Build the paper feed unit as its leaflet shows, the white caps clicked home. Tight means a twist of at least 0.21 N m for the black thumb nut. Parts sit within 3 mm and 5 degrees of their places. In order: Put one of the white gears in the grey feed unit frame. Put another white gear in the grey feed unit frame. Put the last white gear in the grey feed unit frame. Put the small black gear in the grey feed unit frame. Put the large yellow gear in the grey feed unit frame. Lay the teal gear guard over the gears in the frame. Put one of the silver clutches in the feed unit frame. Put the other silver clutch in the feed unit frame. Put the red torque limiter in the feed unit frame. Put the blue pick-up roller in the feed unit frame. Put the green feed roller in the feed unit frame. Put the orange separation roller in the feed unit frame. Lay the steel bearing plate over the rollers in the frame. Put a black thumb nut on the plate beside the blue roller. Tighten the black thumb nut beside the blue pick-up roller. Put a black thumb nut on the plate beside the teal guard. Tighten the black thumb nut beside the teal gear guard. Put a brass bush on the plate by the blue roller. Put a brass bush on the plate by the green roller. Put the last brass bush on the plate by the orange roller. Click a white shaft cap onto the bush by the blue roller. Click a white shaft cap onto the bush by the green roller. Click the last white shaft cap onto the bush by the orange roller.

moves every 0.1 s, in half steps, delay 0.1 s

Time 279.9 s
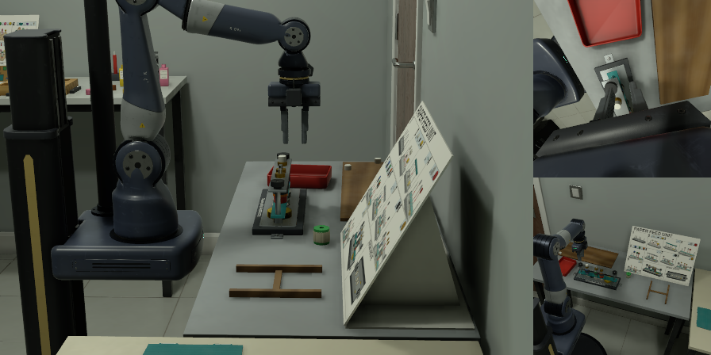C515 R517611725499600499600501492029e437527726

R574540610
R574546610
R570544605
R564542596
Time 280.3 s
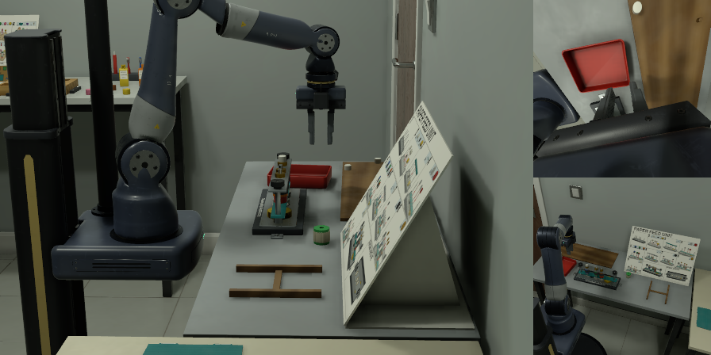C515 R533619749499600499600501492029e456530732

R556538582
R547530567502500497500
R536524555
R525516538
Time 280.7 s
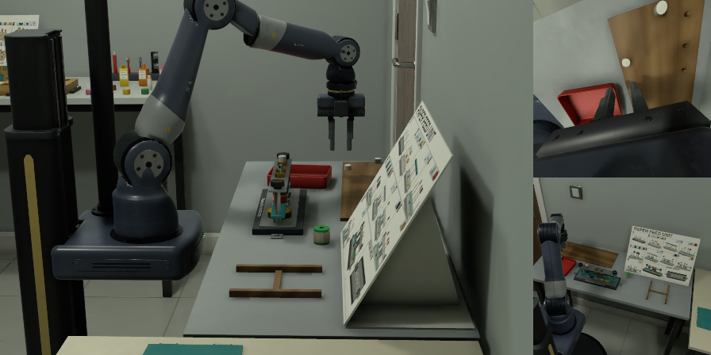C515 R545627768499600499600501492029e472537741

R516510523
R508504510
hold
hold
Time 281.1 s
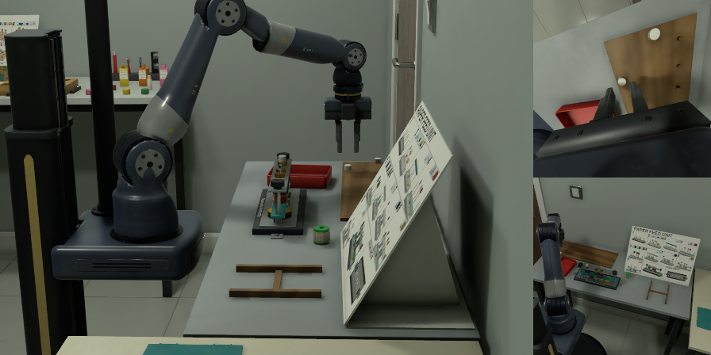C515 R549629774500600499600500492029e476540744

hold
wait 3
R498498496
hold
hold
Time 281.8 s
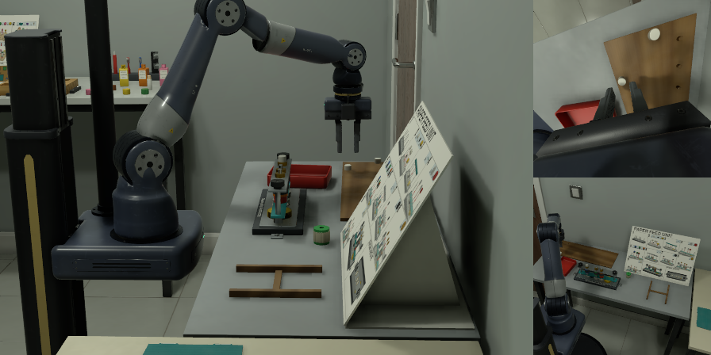C515 R549629774500600499600500492029e476540744

R498498499
R498500499
R498512499
R498528499
R498538499
R500538500
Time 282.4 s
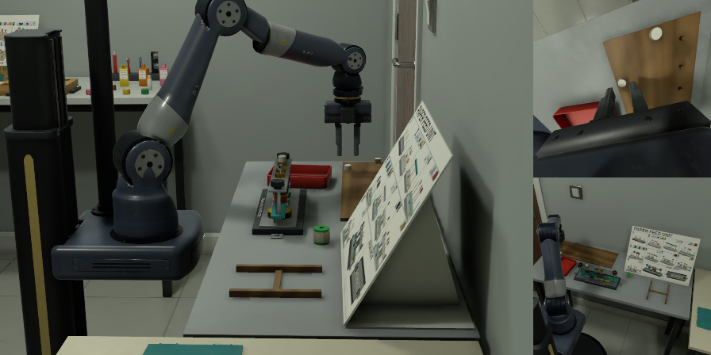C515 R549633774500600499600500492029e477541744

R498530499
R498518499
R498508499
hold
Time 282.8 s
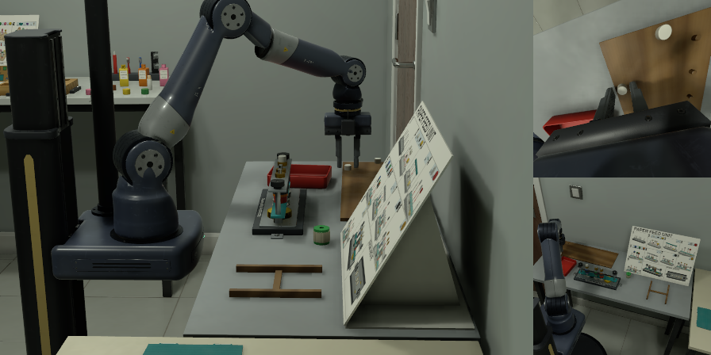C515 R549639774500600499600500492029e479543745

hold
R498498499500500500471
hold
hold
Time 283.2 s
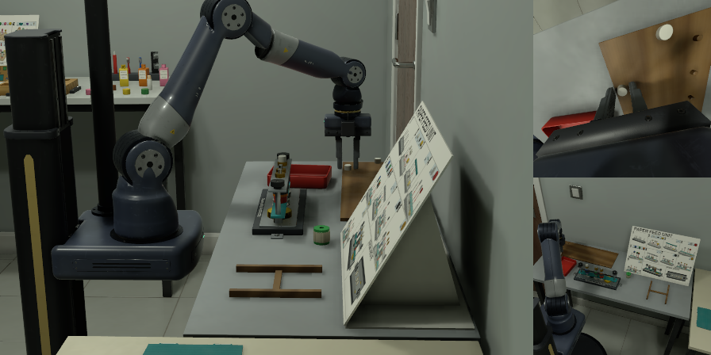C515 R549640774500600499600500492023e479543745

hold
R499496497
R499482497
R498464496
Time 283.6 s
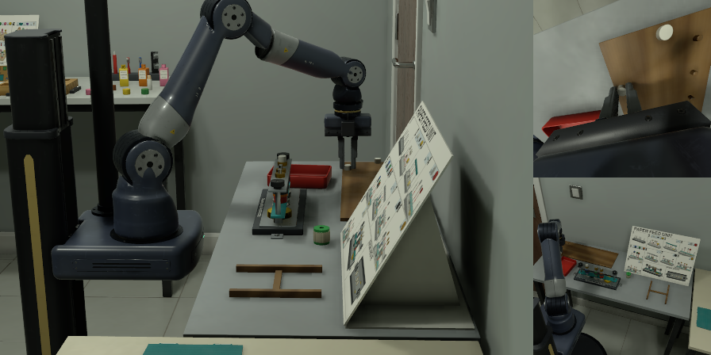C515 R549640774500600499600500492016e479543745

R492440490
R485424476
R466428442
R449444410
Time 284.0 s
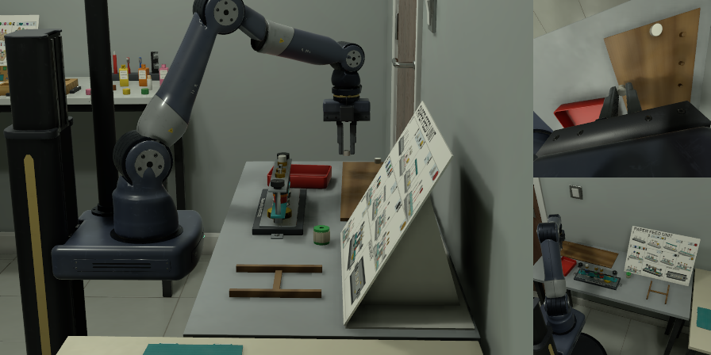C515 R548628772500600499600500492016e474539743

R440456391
R438466390
R437468387
R436470386
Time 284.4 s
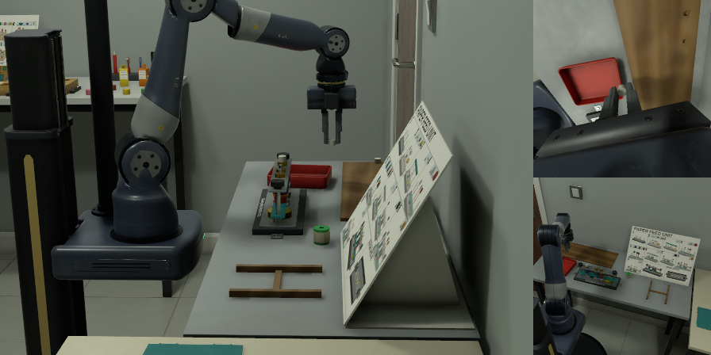C515 R535617747500600500600500492016e454530730

R436472386
R437476387
R439484389
R438492390
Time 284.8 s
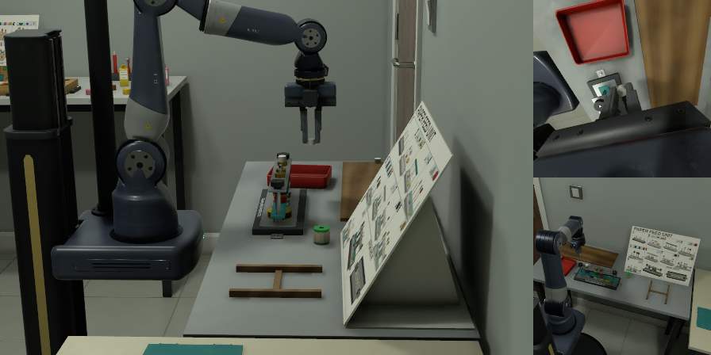C515 R523612726500600500600500492016e442527726

R443498401
R451500413
R462502430
R471506443
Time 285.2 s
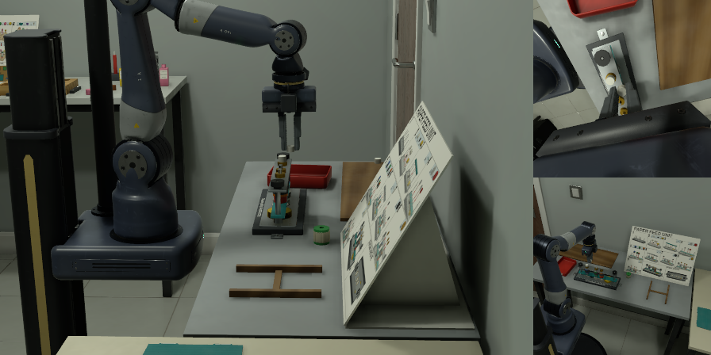C515 R511611705500600501600500492016e433527725

R480508461
R488510478
R495508492
hold
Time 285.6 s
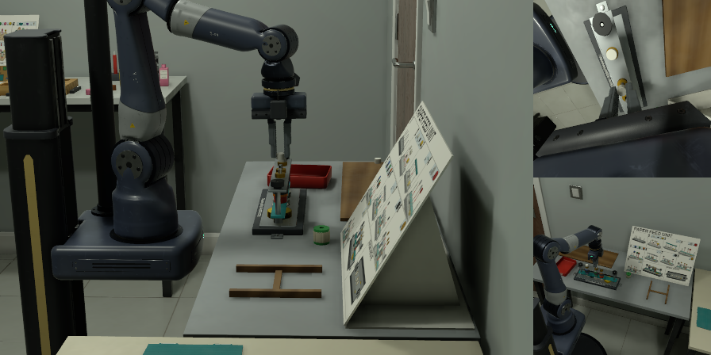C515 R507612696500600500600500492016e432527726

hold
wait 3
R502500501
hold
hold
